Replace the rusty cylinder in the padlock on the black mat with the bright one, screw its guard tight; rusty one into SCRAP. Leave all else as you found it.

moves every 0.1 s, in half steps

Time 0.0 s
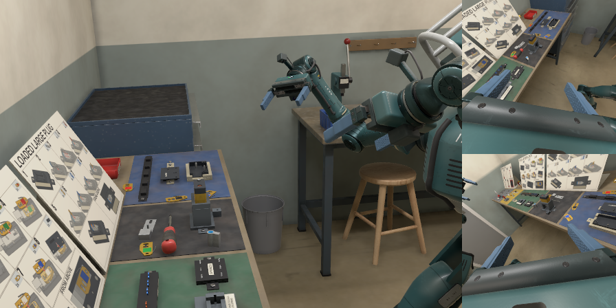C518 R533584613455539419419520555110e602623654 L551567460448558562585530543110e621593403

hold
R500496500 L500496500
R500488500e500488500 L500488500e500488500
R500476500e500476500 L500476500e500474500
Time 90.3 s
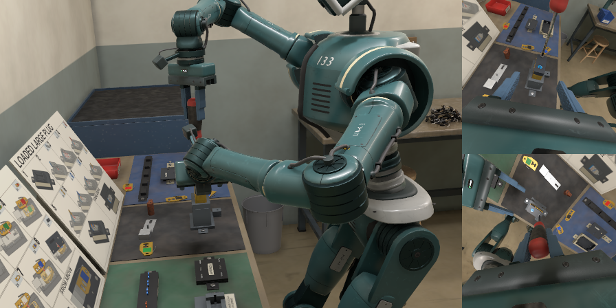C518 R475574541499600498427501568029e494513615 L480608521490557581599501512076e537571421

R502506498502618498500
R502506498502618498500
R502506498500618498500e521466484
R502506498500618498500
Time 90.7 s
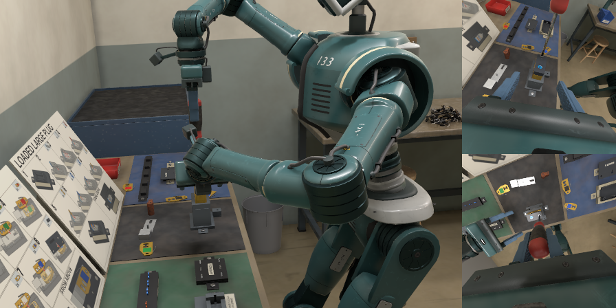C518 R475574541498600499505501600029e499506612 L480608521490557581599501512076e537572421

R502506498500616498500
R502508498502618498500
R502508498500610498500
R502508498500570500500
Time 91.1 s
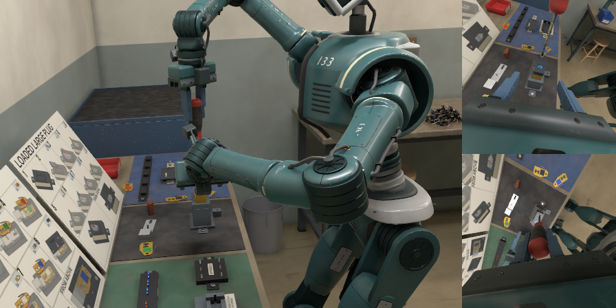C518 R475574541498600500571502571029e504499608 L480608521490557581599501512076e537572421

R500508498500526498500
R500508498500504498500
hold
hold
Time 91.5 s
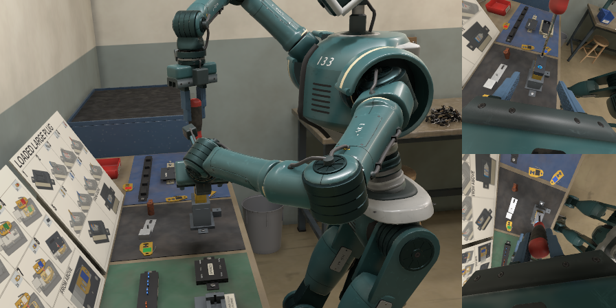C518 R475574541498600501579501561029e505498607 L480608521490557581599501512076e537572421

R500496500
R500488502498490498500
R500486502498450498500
R500492500498408500500e483520517
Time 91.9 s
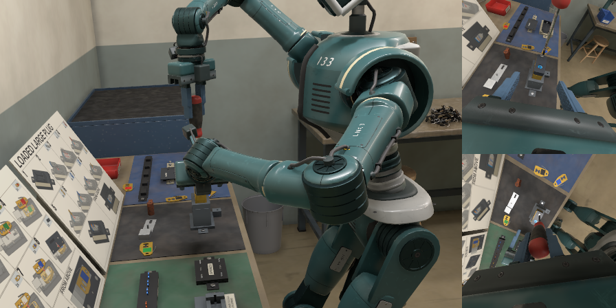C518 R475572541498600500562501579029e504499609 L480608520490557581599501512076e537572421

R498498500498388502500e479526518
R500500500498382500500
R500500500498382500500
R500500500498384500500
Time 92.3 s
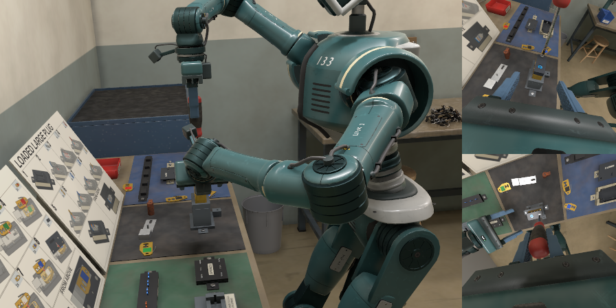C518 R475572541499600498480502598029e499506613 L479608520490557581599501512076e537571421

R500500500498382500500e482530512
R500500500498384500500
R500500500498384500500
R500500500498382500500
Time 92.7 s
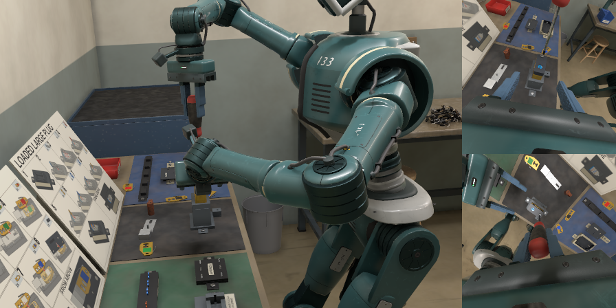C518 R475572541501600498413502549029e495513615 L480608520490557581599501512076e537572421

R500500500498382500500e486526503
R500500500498380500500
R500498500498382500500
R500500500498382500500
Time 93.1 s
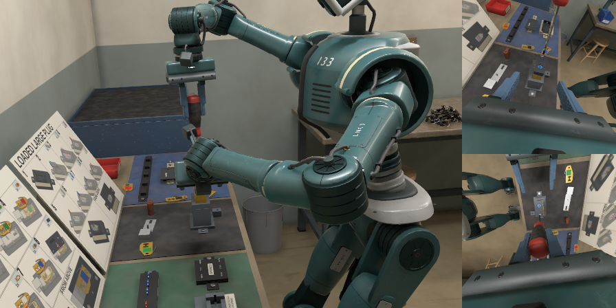C518 R475572541503600499406502465029e491519615 L480608520490557581599501512076e537572421

R500500500498382500500e489520496
R500500498498380500500
R500500498498380500500
R500502500500382500500
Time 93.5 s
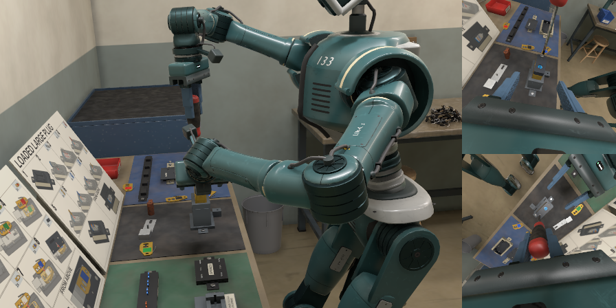C518 R475572541503600500467501405029e489524614 L479608520490557581599501512076e537571421

R500500500500382500500e493518495
R500500500498384500500
R500500500498384500500
R500502500498392500500e495512497
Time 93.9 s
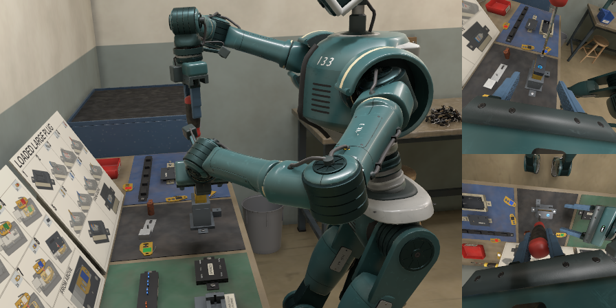C518 R475572541502600502541501409029e487529613 L480608520490557581599501512076e537572421

R500510498500430500500
R500518498500480500500
R500514500500544500500
R500506502500592500500
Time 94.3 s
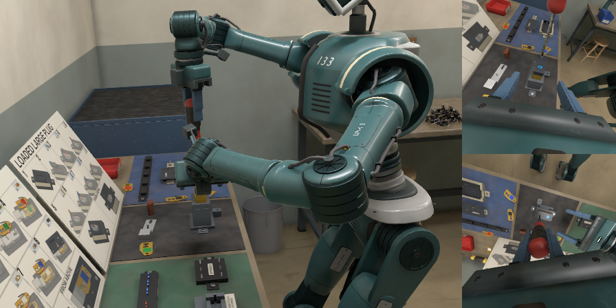C518 R475574541501600502556501417029e487530613 L480608520490557581599501512076e537571421

R500506502502614500500
R500506500502620500500
R500506500502620500500e509478504
R500506502502622498500
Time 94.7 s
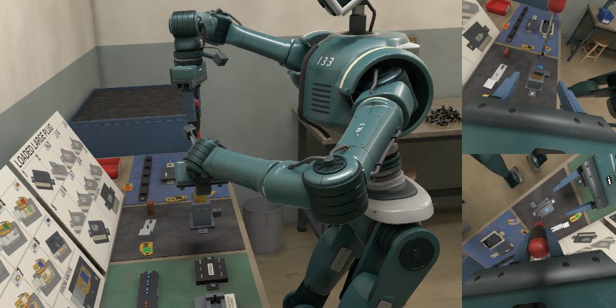C518 R475574541502600501475501403029e488526614 L480608520490557581599501512076e537572421

R500506502502620498500
R500506502502620498500
R502506500502620500500e511476504
R502506500502620500500
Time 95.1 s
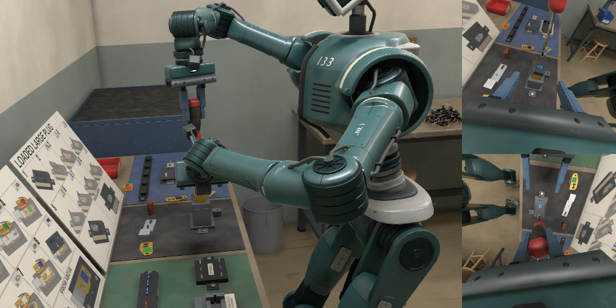C518 R475574541502600499406501466029e490522615 L480608521490557581599501512076e537572421

R502506500502620498500
R502506500502620498500e513474502
R502506500502622498500
R502506500502620498500
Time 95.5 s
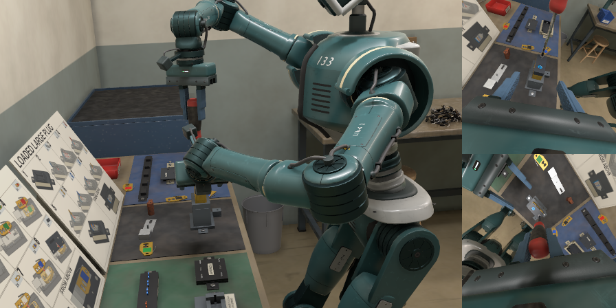C518 R475574541500600498414501550029e493516615 L480608520490557581599501512076e537571421

R502506500502620498500
R502506500502620498500e519468492
R502506500502620498500
R502506498502620500500
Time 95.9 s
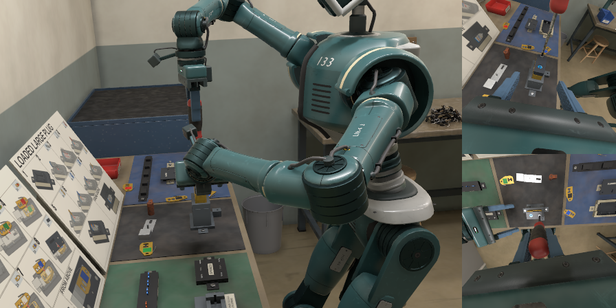C518 R475574541498600498482501598029e497509614 L480608521490557581599501512076e537572421

R502506498502620500500
R500506500500622498500e521466484
R500508500500618498500
R500508500500612500500
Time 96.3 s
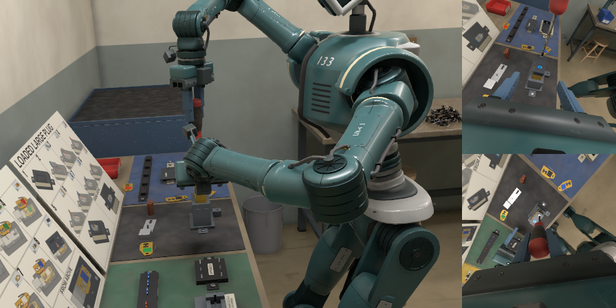C518 R475574541498600500563502577029e501502610 L480608521490557581599501512076e537572421

R500508498502572500500
R500506498500528498500
hold
hold
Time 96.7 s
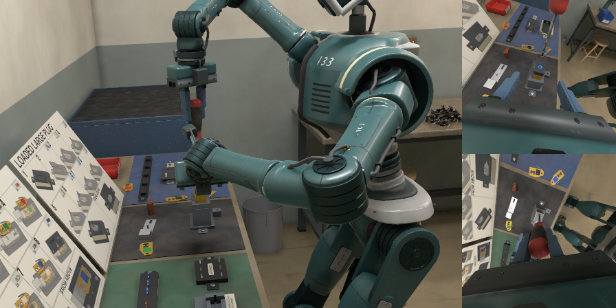C518 R475574541498600501578501562029e503500608 L480608521490557581599501512076e537572421

R500496500
R500488500500494500500
R500486500498454500500
R500492500498408500500
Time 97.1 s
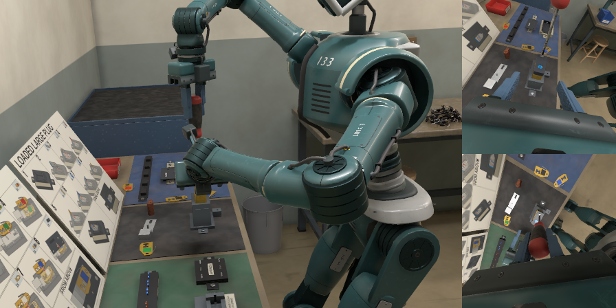C518 R475572541498600500562502579029e503500610 L480608520490557581599501512076e537572421

R500500500498386500500e477530519
R500500500498384500500
R500498500498382500500
R500500500498382500500
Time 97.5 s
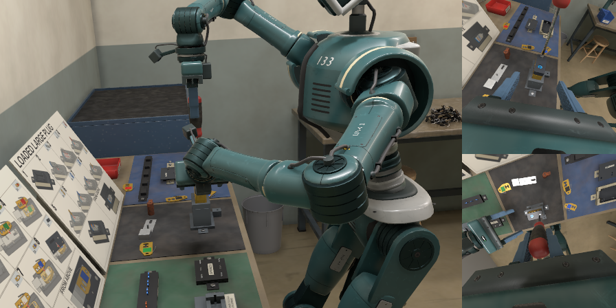C518 R475572541499600498480502598029e498508614 L480608520490557581599501512076e537571421

R500500500498382500500e483530509
R500500500498382500500
R500500500498382500500
R500500502498384500500
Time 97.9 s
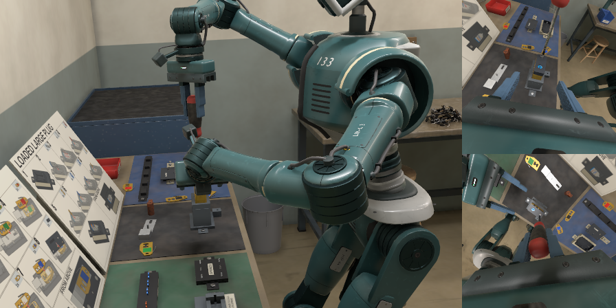C518 R475572541501600497412502548029e494515615 L480608520490557581599501512076e537572421

R500500502498382500500e486524501
R500500500498382500500
R500500498498382502500
R500500498498384500500
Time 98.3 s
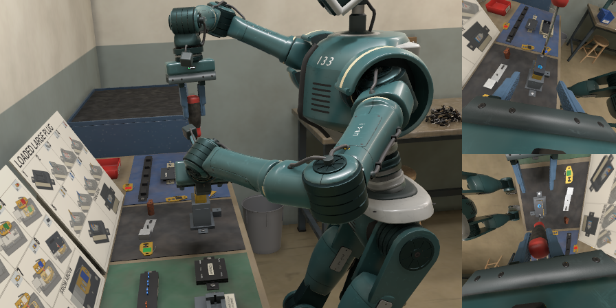C518 R475572541502600498406501465029e491520615 L479608520490557581599501512076e537571421

R500500500500382500500e491520494
R500500500500382500500
R500500500498382500500
R500500500498382500500e491520496
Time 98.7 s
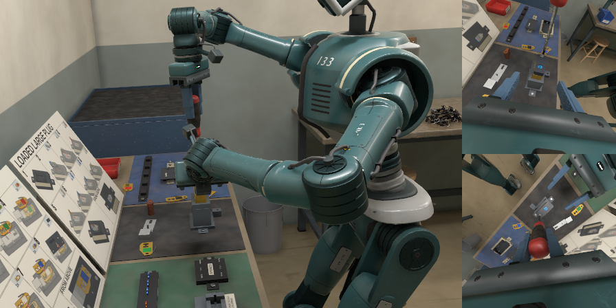C518 R475572541503600501467502406029e488526614 L480608520490557581599501512076e537572421

R500500500498384500500
R500500500498382500500
R500500500498380500500e495516495
R500502500500390500500
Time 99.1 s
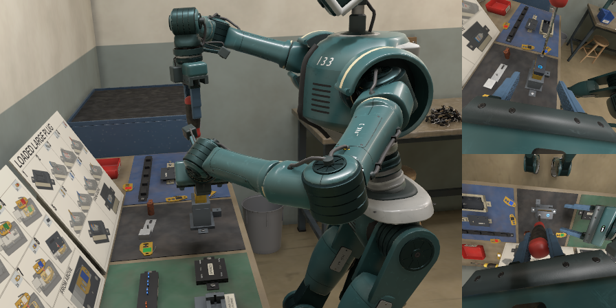C518 R475572541501600502550501413029e487530613 L479608521490557581599501512076e537572421

R500510498500430502500
R500518500500482500500
R500516500500544500500
R500508500500592500500
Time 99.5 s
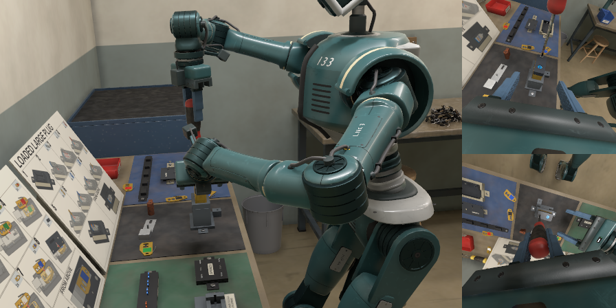C518 R475574541501600502548501412029e486531613 L480608521490557581599501512076e537572421

R500508500502616500500e505484505
R498508500502618498500e507480507
R500508502502620498500
R500508502502622500500
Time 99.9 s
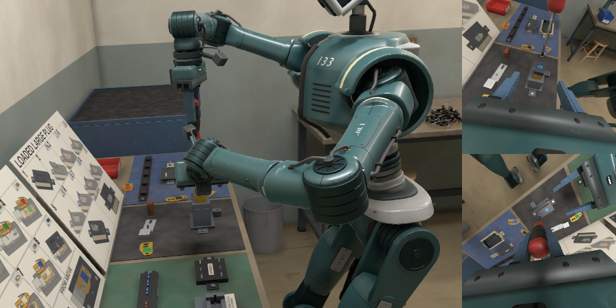C518 R475574541502600501465501406029e488527614 L480608520490557581599501512076e537572421

R502506502502620500500
R500506500502620498500
R500506500502620498500e511476504
R502506500502620498500
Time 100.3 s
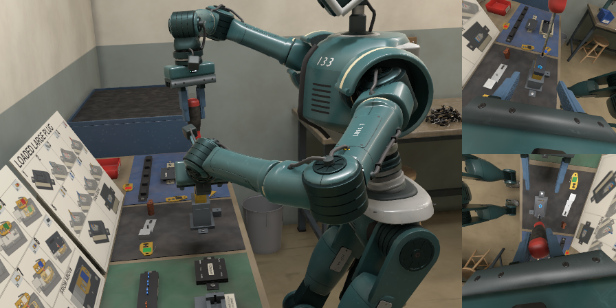C518 R475574541502600499410502457029e490523615 L480608521490557581599501512076e537572421

R502506500502618500500
R502506500502622498500
R502506500502620498500
R502506500502620498500e514470499
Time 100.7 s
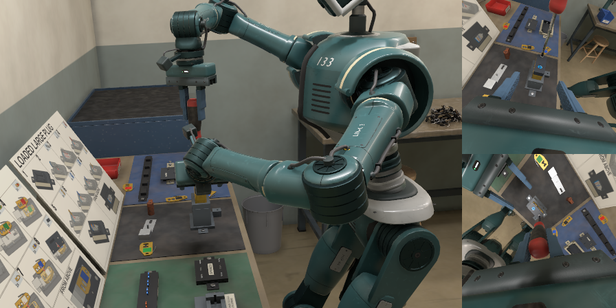C518 R475574541500600498414501550029e492518616 L480608521490557581599501512076e537572421

R502506500502620500500
R502506500502620500500
R502506500500620498500
R500506500500620498500e518468488
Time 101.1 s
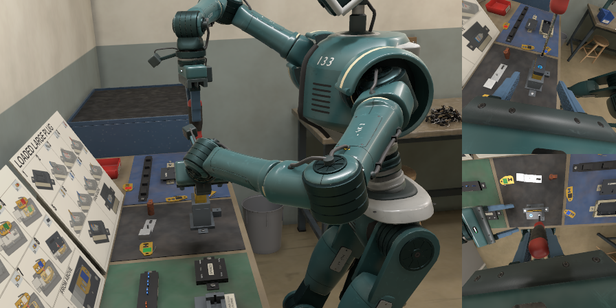C518 R475574541498600498483502598029e495511615 L480608520490557581599501512076e537572421

R500506498502620498500
R500508498502620500500
R500508498502620500500
R500508500500612500500
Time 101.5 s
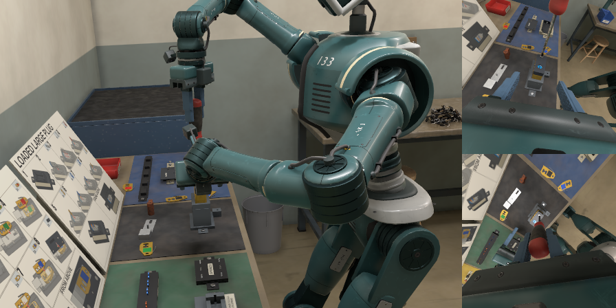C518 R475574541498600500563501577029e500504611 L480608521490557581599501512076e537572421

R500508500500572500500
R500508500500528500500
hold
hold
R500496500
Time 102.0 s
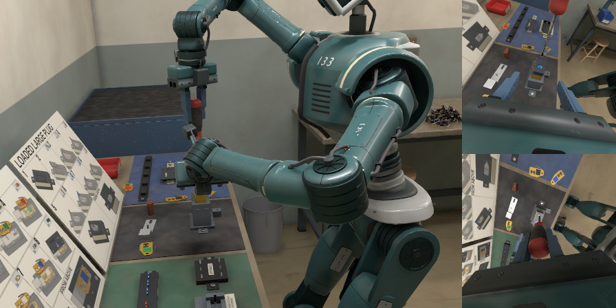C518 R475574541498600500578502562029e501502610 L480608521490557581599501512076e537572421

R500488500500494498500
R500486500500454498500e497506507
R500492500498408500500e487520515
R500498500498386500500e479530518
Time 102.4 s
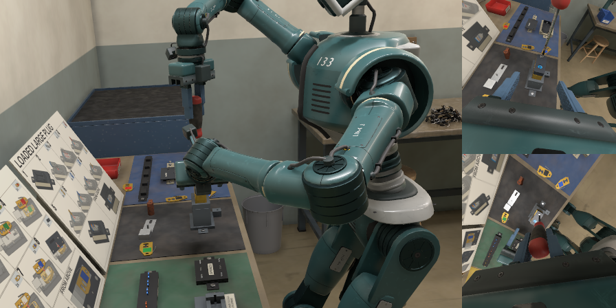C518 R475572541498600499553501585029e500504611 L480608520490557581599501512076e537572421

R498500500498384500500
R500500500498382500500
R500500500498384500500
R500500500498380500500e483528509
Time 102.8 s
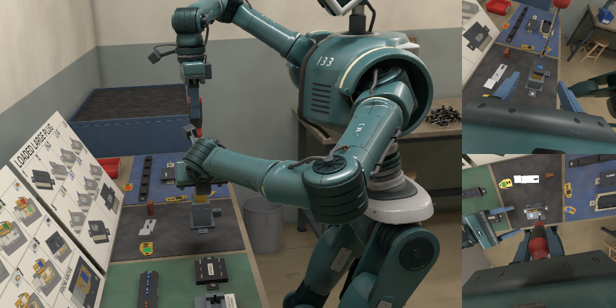C518 R475572541499600498471502596029e495511615 L479608520490557581599501512076e537572421

R500500500498380500500
R500500500498382500500
R500500500498382500500
R500500500498384500500e488524500
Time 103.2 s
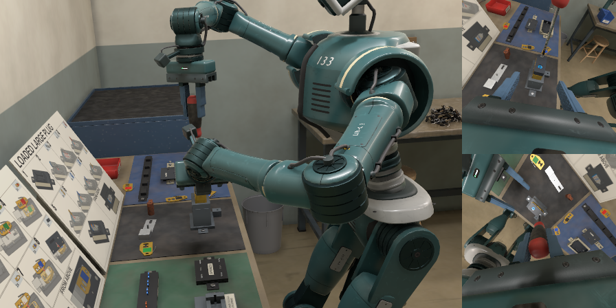C518 R475572541501600498408502539029e492518616 L479608520490557581599501512076e537571421

R500500500498382500500
R500500500498382500500
R498500500498382500500
R500500500498382500500e491520494
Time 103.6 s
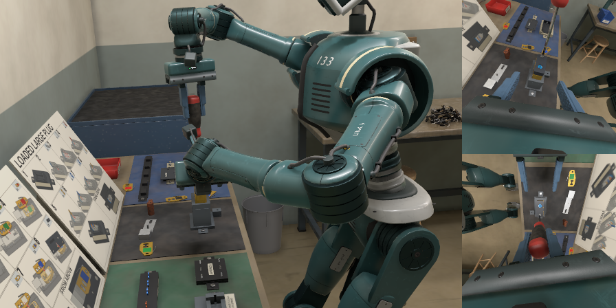C518 R475572541502600498406502465029e489523615 L480608520490557581599501512076e537571421

R500500500500380500500
R500500500500380500500
R500500500498382500500e493518493
R500500500498384500500
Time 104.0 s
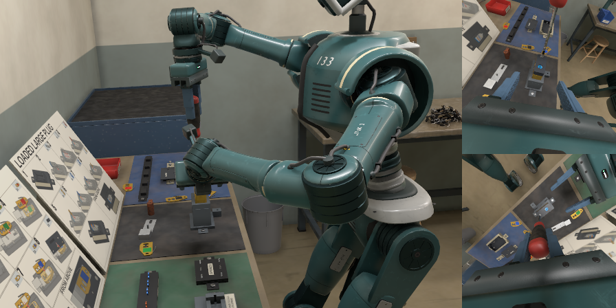C518 R475572541503600501477502403029e488528614 L479608520490557581599501512076e537572421

R500500500498382500500
R500500498498382500500
R500502498498390500500e495514497
R502510500500430500500
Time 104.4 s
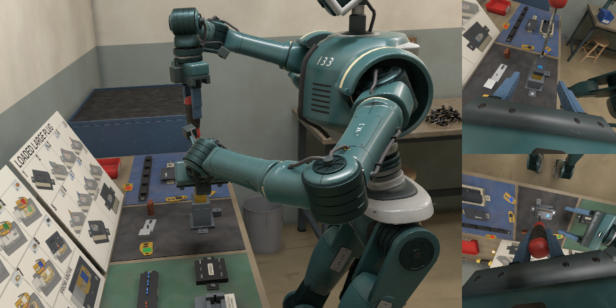C518 R475573541501600502558501418029e486532613 L479608520490557581599501512076e537572421

R500518500500482502500
R500516500500544500500
R500508500502592500500
R500508500502616500500
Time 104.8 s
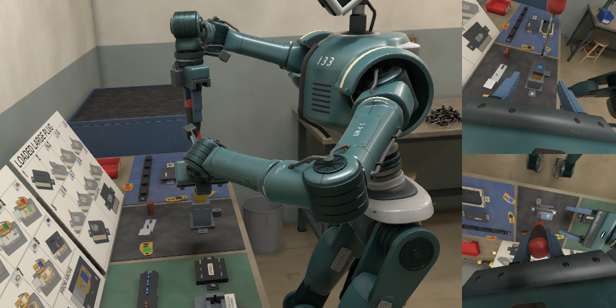C518 R475574541501600502538501408029e486531613 L480608521490557581599501512076e537571421

R500508502502618498500e507482507
R500508502500620498500
R500508502502620498500
R500508500502620498500
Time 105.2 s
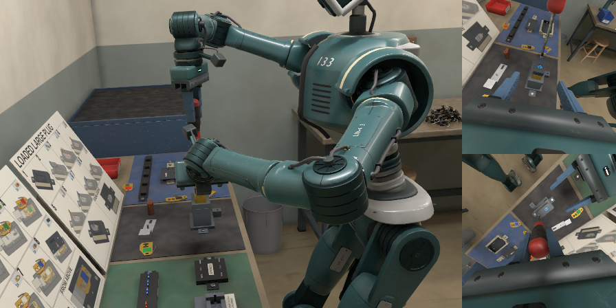C518 R475574541502600500465501406029e488528614 L480608521490557581599501512076e537572421

R500506500502620498500
R502506500502620498500e509478506
R502506500502620498500
R502506500502620500500
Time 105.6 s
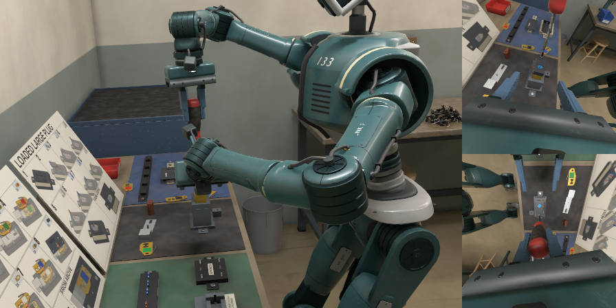C518 R475574541502600499403502477029e490523615 L480608521490557581599501512076e537572421

R502506500502620500500
R502506500500620498500e513474504
R500506500500622498500
R500506500500622498500
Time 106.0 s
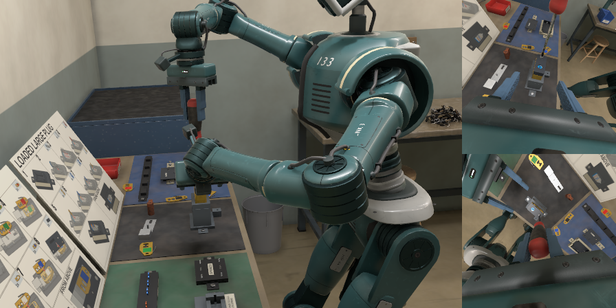C518 R475574541500600498419502559029e492518616 L480608521490557581599501512076e537572421

R502506498502622498500
R502506498502620500500
R502506498502620500500e519466490
R500506500500620500500
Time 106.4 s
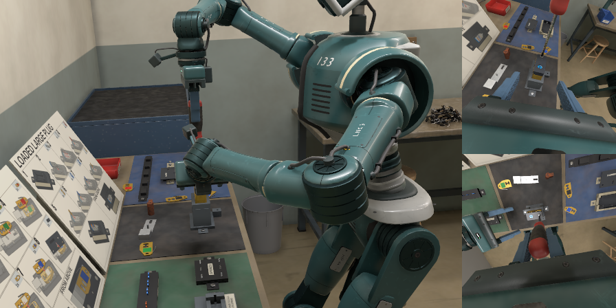C518 R475574541498600499493501600029e495511614 L480608520490557581599501512076e537572421

R500508500500620498500
R500508500502620498500
R500508498502612500500e519468480
R500508500502574500500e513476485
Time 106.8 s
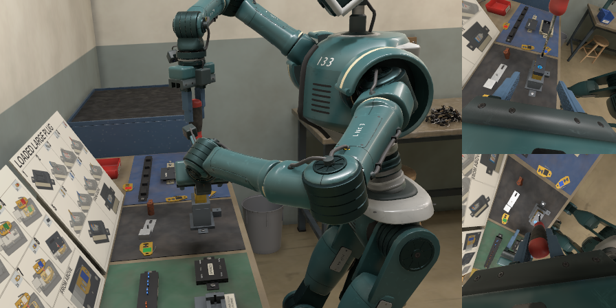C518 R475574541498600500571502571029e499505611 L480608521490557581599501512076e537572421

R500506500500528500500
hold
hold
R500496500
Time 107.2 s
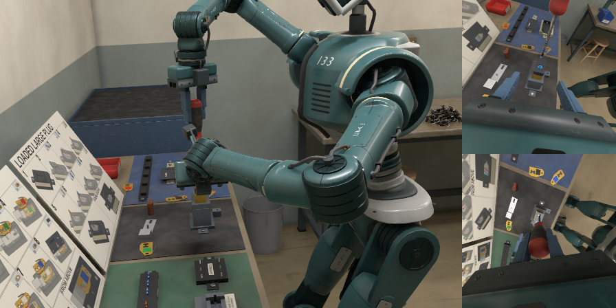C518 R475574541498600500578502562029e500503610 L480608520490557581599501512076e537571421

R500488500500494500500
R500486500500452500500
R500492500498408500500
R500498500498388498500
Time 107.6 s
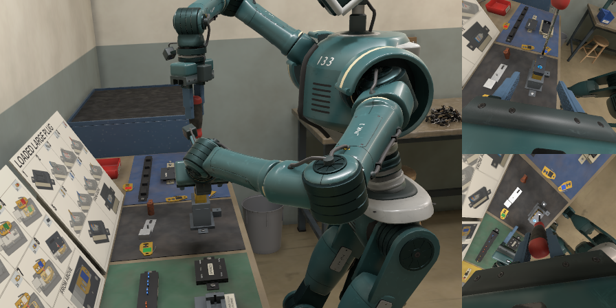C518 R475572541498600499544502590029e499506612 L480608520490557581599501512076e537571421

R500500500498384498500
R500500500498382500500e484528511
R500500500498382502500
R500500500498382500500
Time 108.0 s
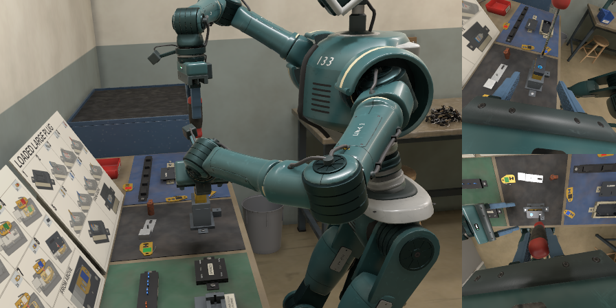C518 R475572541499600498460502592029e495513615 L480608520490557581599501512076e537571421

R500500500498384500500
R498500500498382500500e486528503
R500500500498382500500
R500500500498382500500
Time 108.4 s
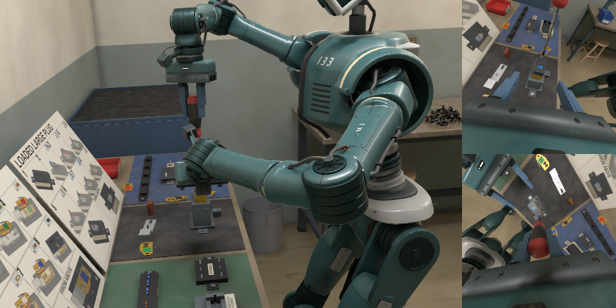C518 R475572541501600497408502538029e491519616 L480608520490557581599501512076e537572421

R500500500498382500500
R500500500498382500500e491520496
R500500500500382500500
R500500500498382502500
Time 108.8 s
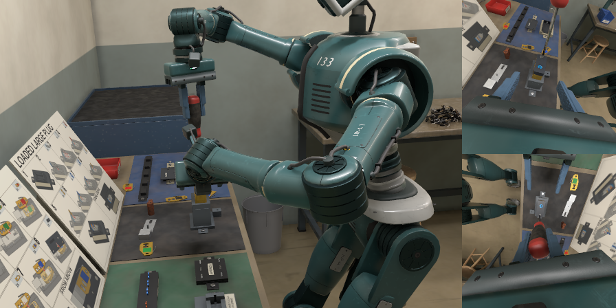C518 R475572541503600499416502445029e489524615 L480608520490557581599501512076e537572421

R500500500498382500500
R500500500500382500500e493516493
R500500500500382500500
R500500500498380500500
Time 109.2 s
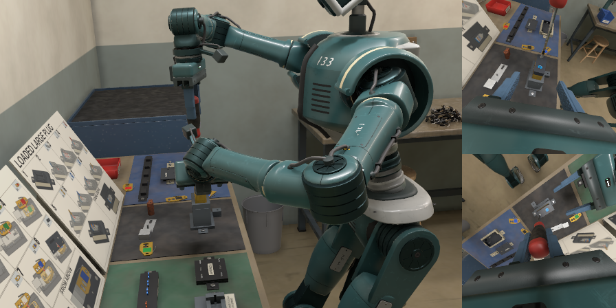C518 R475572541502600501488502401029e487529614 L480608520490557581599501512076e537572421

R500500500498382500500
R500500498498382500500e495514495
R500500500500390500500
R500500500500430500500
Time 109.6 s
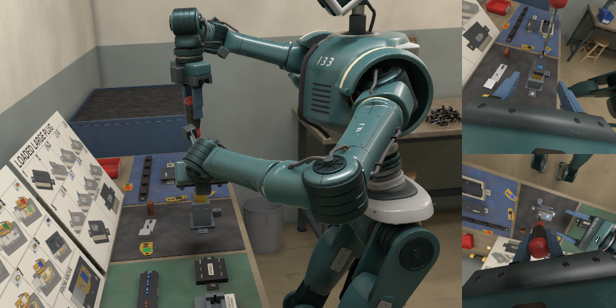C518 R475573541501600502558501419029e486532613 L479608520490557581599501512076e537572421

R500500500500474500500
hold
hold
R500512500
R500522500500508500500
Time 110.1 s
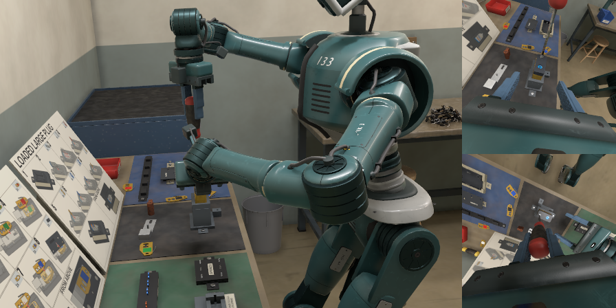C518 R475573541501600502567501426029e486533613 L480608520490557581599501512076e537572421

R500518500500548500500
R500510500500592500500
R500510500502614498500e505484507
R498510500502620498500
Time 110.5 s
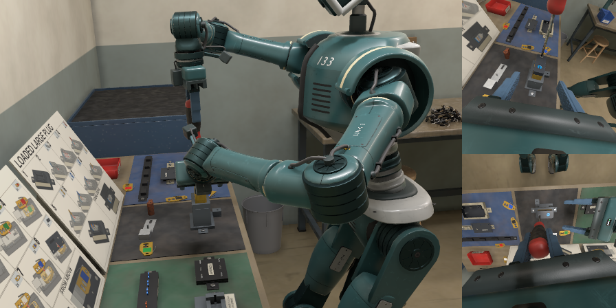C518 R475574541501600502519502402029e486532613 L480608521490557581599501512076e537571421

R500510500502620498500
R500510502500620500500
R500510502500620500500
R500510500502620498500e507482507
